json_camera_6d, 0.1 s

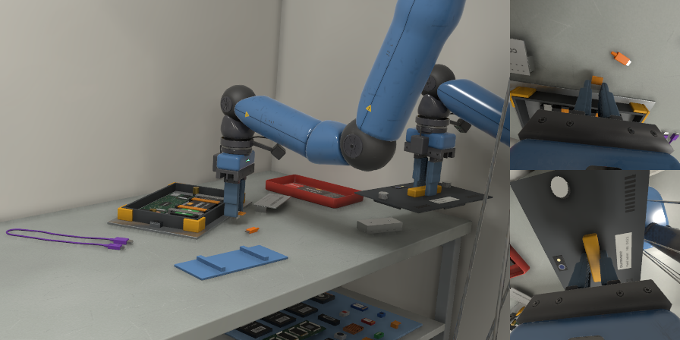R 359 38 1577, -6 97 22, 63 21 -75, 21. L -45 82 1563, -5 97 22, -35 19 -92, 17. Base. Camera 1317, 6 -97 -22
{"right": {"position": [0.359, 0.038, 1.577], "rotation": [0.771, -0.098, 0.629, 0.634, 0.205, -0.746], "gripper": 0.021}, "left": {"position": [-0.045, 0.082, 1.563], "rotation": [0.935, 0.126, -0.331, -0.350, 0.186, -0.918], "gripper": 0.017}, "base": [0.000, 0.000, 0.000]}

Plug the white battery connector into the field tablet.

{"right": {"position": [0.359, 0.038, 1.577], "rotation": [0.771, -0.098, 0.629, 0.634, 0.205, -0.746], "gripper": 0.000}, "left": {"position": [-0.056, 0.051, 1.562], "rotation": [0.935, 0.126, -0.331, -0.350, 0.186, -0.918], "gripper": 0.000}, "base": [0.000, 0.000, 0.000]}
